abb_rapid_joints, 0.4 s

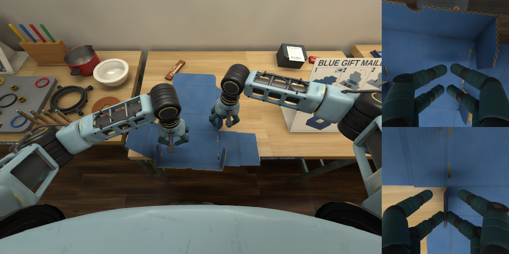R joints 69 37 -88 97 72 -81 -25, 461 -130 75, 0 0 -100, 6 100 0, 37, tips 19 -27 131, 19 27 131, -19 7 126, -19 -7 127. L joints 46 28 -68 115 53 -101 -14, 369 54 99, 2 -2 -100, -4 100 -2, 4, tips 19 15 128, 19 -5 124, -19 -9 126, -19 10 126. Torso joints 769. Base. Head 0 60. Camera 119 -1 631, 49 0 -87, -1 -100 0
T_ROB_R: MoveAbsJ [68.7,37.0,-88.3,96.7,71.6,-81.1,-25.3], vmax, fine, tool0;
T_ROB_R: g_MoveTo 37.5;
T_ROB_R: Set_thumb [18.9,-26.6,131.0];
T_ROB_R: Set_index [18.6,27.0,131.2];
T_ROB_R: Set_middle [-18.6,6.6,126.5];
T_ROB_R: Set_ring [-18.6,-7.4,126.8];
T_ROB_L: MoveAbsJ [46.1,28.2,-68.0,114.5,53.3,-101.3,-13.6], vmax, fine, tool0;
T_ROB_L: g_MoveTo 4.0;
T_ROB_L: Set_thumb [18.9,14.8,127.7];
T_ROB_L: Set_index [18.6,-5.4,124.1];
T_ROB_L: Set_middle [-18.6,-9.0,125.9];
T_ROB_L: Set_ring [-18.6,9.7,125.8];
Set_torso [768.8];
Set_base [0.0,0.0,0.0];
Set_head [-0.5,60.5];

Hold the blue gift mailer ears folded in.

T_ROB_R: MoveAbsJ [68.6,36.8,-88.3,96.5,71.5,-81.0,-25.4], vmax, fine, tool0;
T_ROB_R: g_MoveTo 37.2;
T_ROB_R: Set_middle [-18.6,-5.1,120.3];
T_ROB_R: Set_ring [-18.6,5.2,119.8];
T_ROB_L: MoveAbsJ [41.5,30.6,-65.6,123.0,49.6,-103.8,5.9], vmax, fine, tool0;
T_ROB_L: g_MoveTo 31.3;
T_ROB_L: Set_thumb [18.8,23.6,131.3];
T_ROB_L: Set_index [18.6,-24.4,131.2];
T_ROB_L: Set_middle [-18.6,-23.6,131.5];
T_ROB_L: Set_ring [-18.6,24.0,130.9];
Set_base [0.0,-0.1,0.0];
